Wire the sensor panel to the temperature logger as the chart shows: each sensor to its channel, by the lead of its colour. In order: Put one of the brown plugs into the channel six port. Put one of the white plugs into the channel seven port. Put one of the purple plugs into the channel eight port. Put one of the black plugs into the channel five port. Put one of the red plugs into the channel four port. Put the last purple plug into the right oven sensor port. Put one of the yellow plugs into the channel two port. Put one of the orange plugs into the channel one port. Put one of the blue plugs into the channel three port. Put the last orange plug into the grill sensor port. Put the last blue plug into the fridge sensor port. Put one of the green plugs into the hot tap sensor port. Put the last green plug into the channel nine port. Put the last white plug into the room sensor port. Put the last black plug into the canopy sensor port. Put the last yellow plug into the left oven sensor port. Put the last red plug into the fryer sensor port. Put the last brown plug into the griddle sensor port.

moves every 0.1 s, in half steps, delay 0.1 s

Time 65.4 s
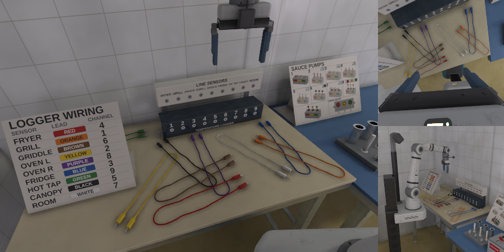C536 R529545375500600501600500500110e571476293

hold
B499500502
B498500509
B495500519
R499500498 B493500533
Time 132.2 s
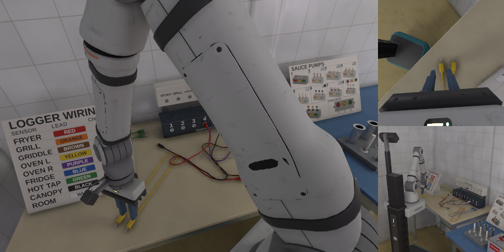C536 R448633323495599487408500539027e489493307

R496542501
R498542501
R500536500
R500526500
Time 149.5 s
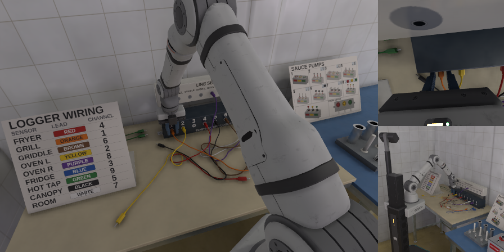C536 R473634419497599513597500526027e505514349

R506470492
R517450488500502500500
R535440485500506500500
R561438481498510501500
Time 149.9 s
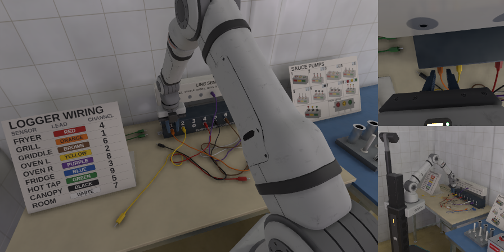C536 R475629418497599513597500525027e506510346

R588436480500512500500
R609438479500514500500
R619444480500514500500
R624458487500516500500
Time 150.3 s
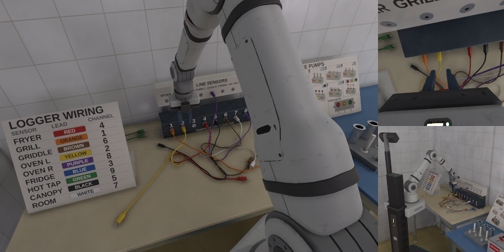C536 R491616414497599514598500517027e517499339

R629470496499516498500
R632484508499516498500
R633494518499516498500
R632504527500516500500
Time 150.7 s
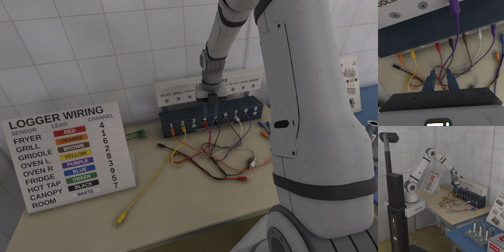C536 R517609413499599514600500506027e529493334

R629512534500516500500
R629520538500514500500
R625526541499514498500
R623530546499516498500
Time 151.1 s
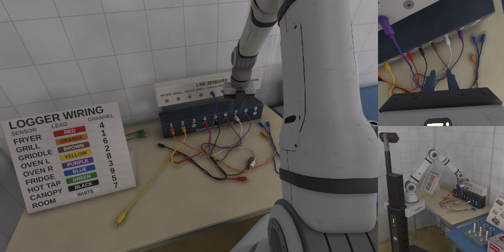C536 R544611420500599514600501496027e541496339

R620536549499516498500
R616544551502514499500
R609552550502514499500
R595556544502514499500
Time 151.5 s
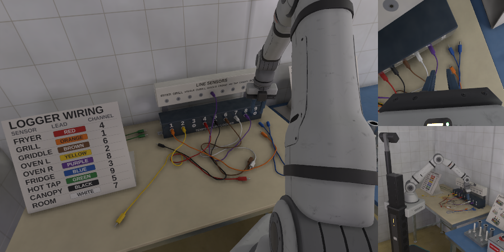C536 R569619430502599513599500485027e553506348

R576556536499512498500
R553548524501508498500
R529538514502504499500
R512524507502502499500
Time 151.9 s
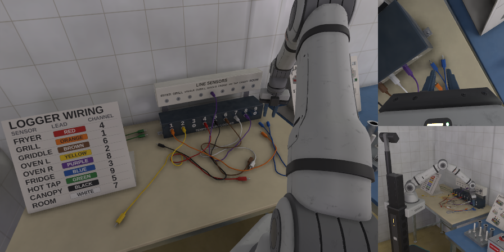C536 R586630438503599513597500477027e563520357

R502512501
hold
hold
hold
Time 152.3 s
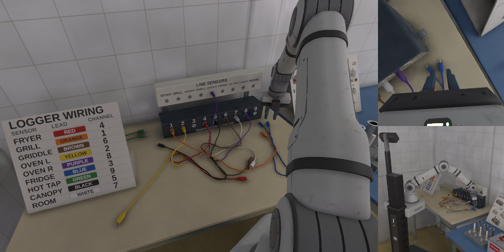C536 R587633438503599514597500476027e563521358

hold
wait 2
R504512501500494500500
R507528502500490500500
R509540502500490500500
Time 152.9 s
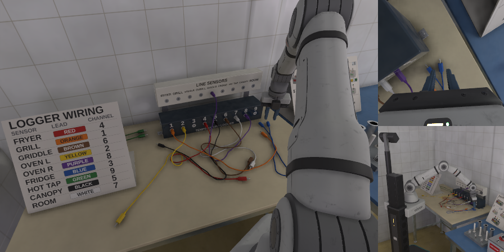C536 R587634438503599514598500479027e563522358

R505542503500494500500
R502534499
R500524500
R500512500
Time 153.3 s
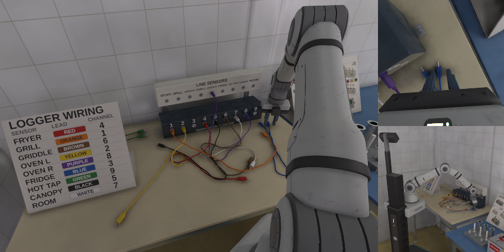C536 R588642439502599513598500482027e565527361

hold
hold
hold
R500498500500500500473
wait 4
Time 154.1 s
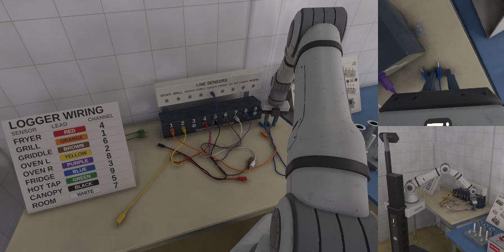C536 R588643439502599514598500482027e565528361

hold
hold
hold
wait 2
R495480497500498500500
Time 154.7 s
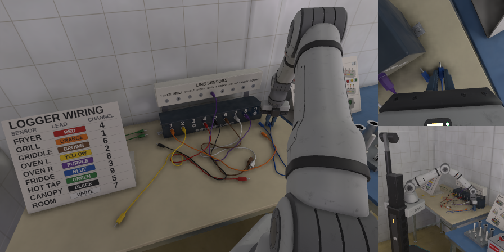C536 R588643439502599514598500482014e565528361

R488460493
R469438487500494500500
R447428478500490500500
R426422468500488500500
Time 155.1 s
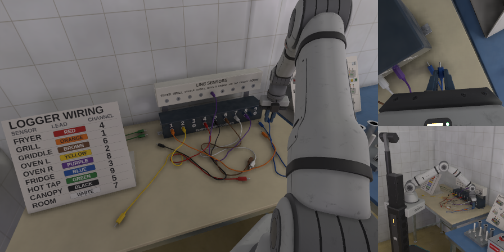C536 R584634437502599514599500485014e563522358

R411424460498486501500
R399430456498484501500
R392438455498484501500
R388446455498486501500
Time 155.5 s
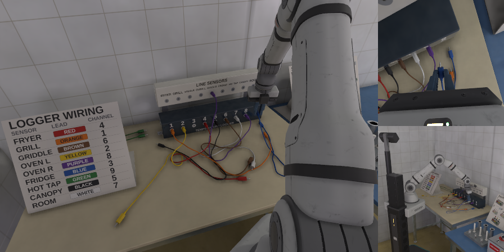C536 R565619429501599514600500495014e553507349

R387450457498486501500
R385456458498486501500
R383460458498484501500
R381470461499484502500
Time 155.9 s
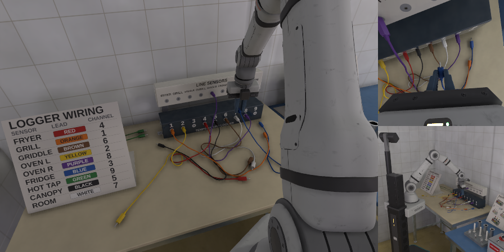C536 R539609419500599513600499507014e539494337

R381478467499484502500
R391496477498486501500
R402512486500488500500
R418534498500490500500
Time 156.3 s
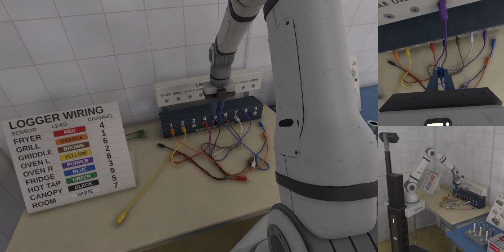C536 R519606413499599513599499516014e531492333

R430550509501490502500
R441572520501490502500
R451588525500492500500
R465590523500494500500
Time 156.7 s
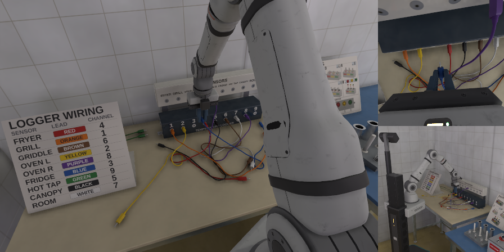C536 R505618415497599513597500523014e524497339

R478578517501494502500
R489556512
R494536508
R497518505
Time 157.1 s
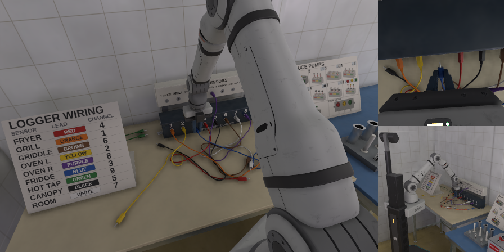C536 R500633419496599512597500526014e519508349

hold
hold
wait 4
R500498508
R498496515499498498500
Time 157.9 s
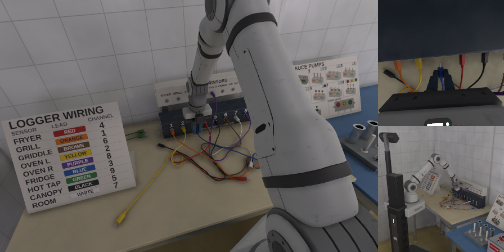C536 R500634419496599512597500526014e519509350

R497498518
R496498516500500500500
R496498514
R496500514
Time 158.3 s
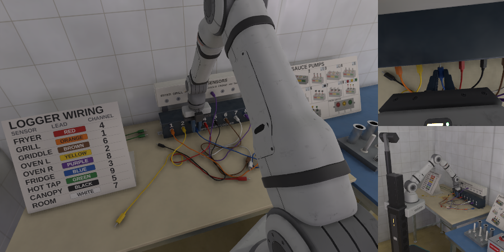C536 R499634423497599512596500526014e519511352

R496500516
R496500516
R495500518
R494500521
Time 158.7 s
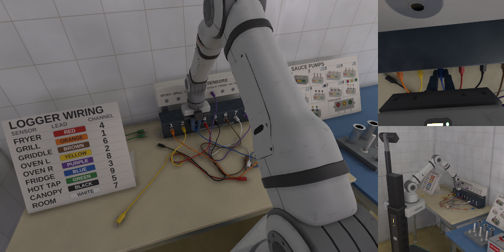C536 R499634425497599512596500526014e518513353

R494500521
R494500523
hold
hold
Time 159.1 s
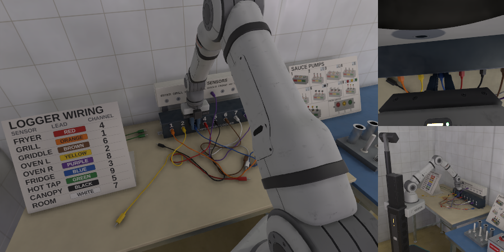C536 R498634427497599510596500526014e518514354

R498500509
R499500502
R500500500
R501500498
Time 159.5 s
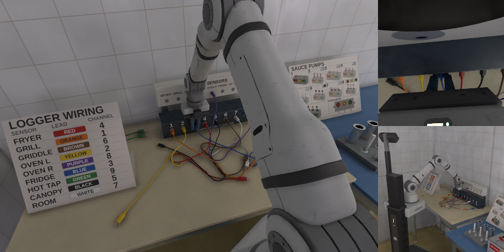C536 R498634427497599511596500526014e518514354

hold
hold
hold
R501498498500500500513
hold
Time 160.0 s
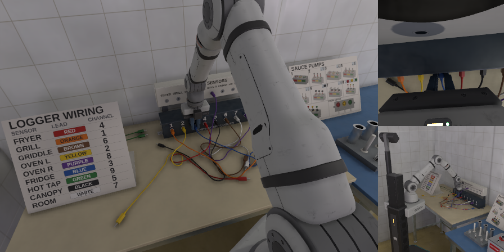C536 R498634427497599512596500526014e518513353

hold
hold
hold
hold
R501488496
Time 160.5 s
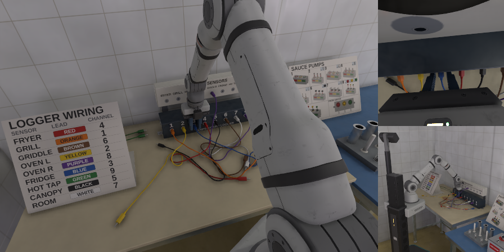C536 R498634427497599512596500526027e518513353

R502468493
R505440490
R513414488500504500500
R522394489500506500500
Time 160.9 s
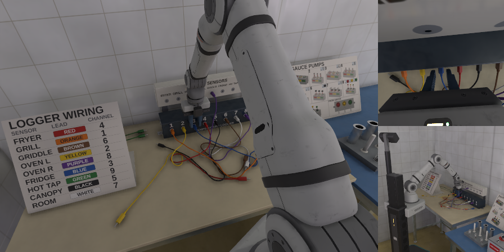C536 R499628425497599513596500526027e519509350

R529380491500508500500
R540382494498510501500
R556394493498510501500
R578410495500512500500
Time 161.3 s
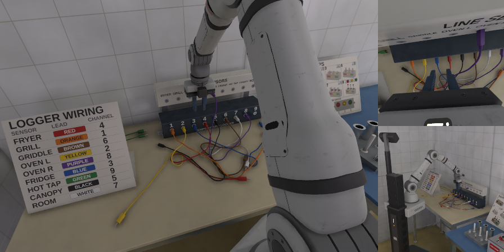C536 R505605423497599513598500521027e524498339

R599420495500514500500
R613438495500514500500
R619458493499514498500
R619484493499514498500
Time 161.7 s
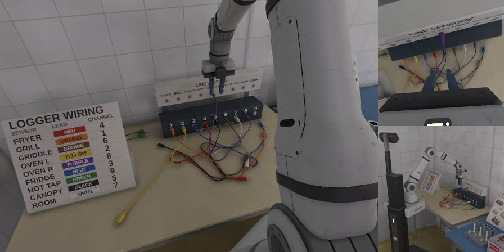C536 R524588422498599513599501512027e533491331

R617508492500514500500
R612538491500514500500
R606564491499514498500
R593586490499514498500
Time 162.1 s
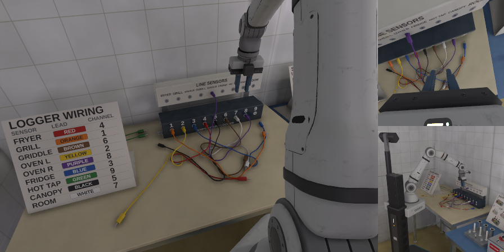C536 R548589421499599513600501502027e543490330

R583602491502514499500
R571612493502512499500
R560616492501512498500
R548610494499510498500
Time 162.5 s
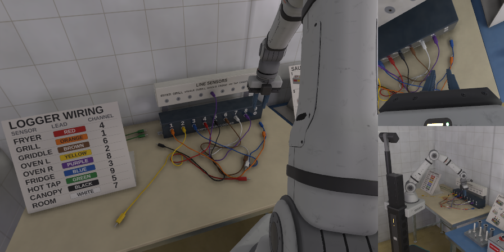C536 R565609419500599514600501493027e551496338

R536596495500508500500
R524574497502506499500
R514550498
R506528498
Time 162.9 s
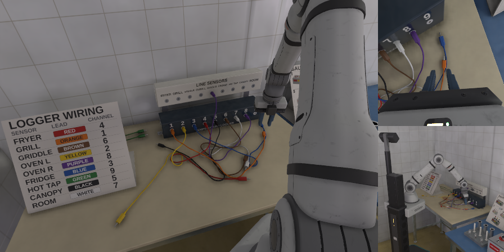C536 R573629419501599514599500487027e557505347

hold
hold
hold
R500500500
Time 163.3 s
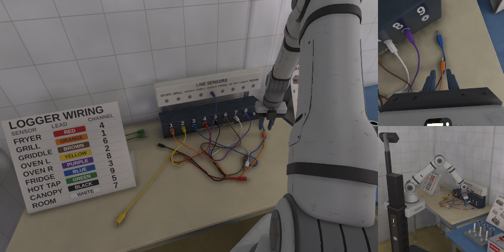C536 R574633419502599514599500486027e557507349

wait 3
R503512503500508500496
R507526508500516500500
R509538508500516500500
R506540505500510500500
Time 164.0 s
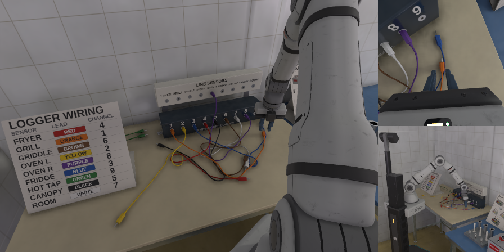C536 R575635419503599514598500481023e558509350

R502532501
R500522500500502500500
R500510500
hold
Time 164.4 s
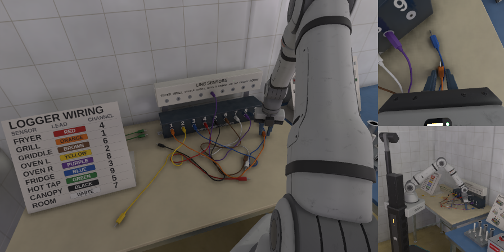C536 R576642420503599514597500477023e559513353

hold
R500500500500500500477
hold
hold
hold
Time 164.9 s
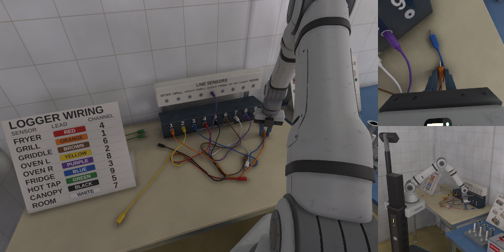C536 R576642420503599514597500476015e559514354

hold
hold
hold
hold
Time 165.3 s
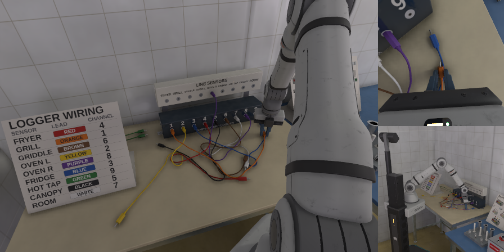C536 R576642420503599514597500476014e559514354

hold
R496482499
R487460500500498500500
R470436503500494500500
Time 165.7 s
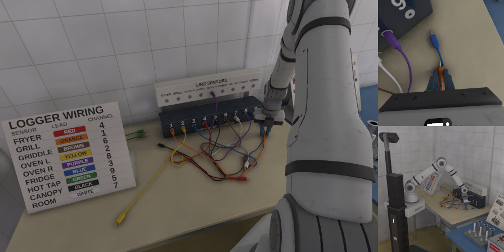C536 R575641420503599514597500476014e559513353

R453424504500492500500
R435414505498490501500
R424408504498488501500
R414406505500486500500
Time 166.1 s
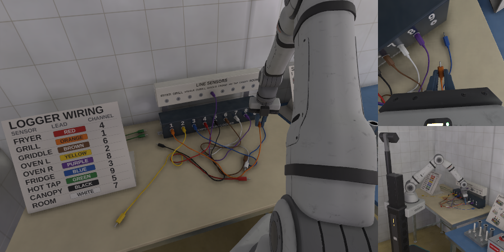C536 R567627421503599514598500481014e552504347

R409410505500486500500
R404420506498484501500
R398430508499484502500
R388448509501482502500
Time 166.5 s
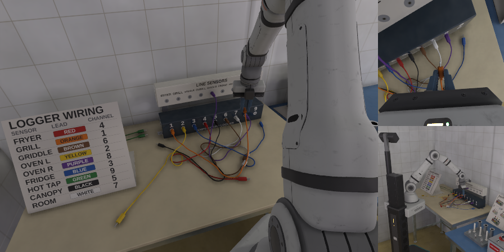C536 R548608421502599514600499491014e543496339

R381462507500480500500
R375476507498480501500
R373484509498480501500
R374490511501480502500
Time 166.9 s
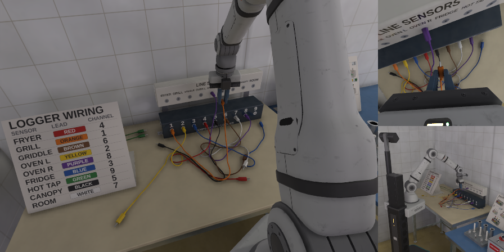C536 R524600423500599513600499505014e533494336

R376494511501480502500
R382500511501482502500
R395504511500484500500
R416508513500486500500
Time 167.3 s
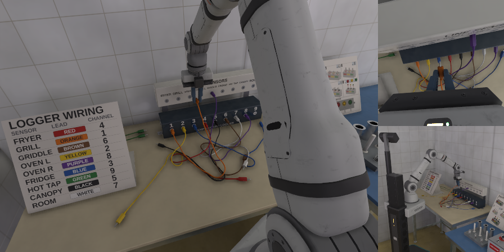C536 R499598425498599513598500518014e522497338

R439512512501490502500
R464518513501494502500
R483520512
R494514508
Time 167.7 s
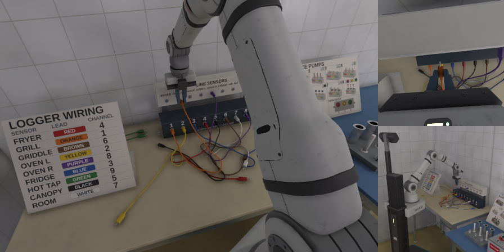C536 R485601427497599513597500526014e515502341

hold
hold
hold
hold
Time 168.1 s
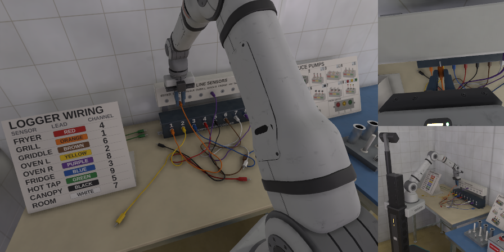C536 R484603428496599513597500526014e515503343

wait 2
R502498506500498500500
R502496512498498499500
R498496515
R496498516
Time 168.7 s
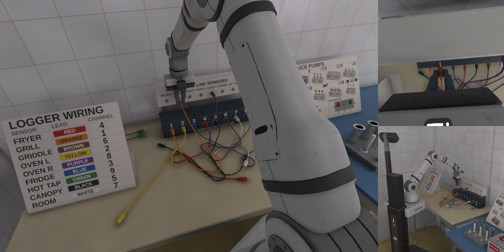C536 R484602429497599512596500527014e515504343

R496500514
R498500513
R498500513
R496500516
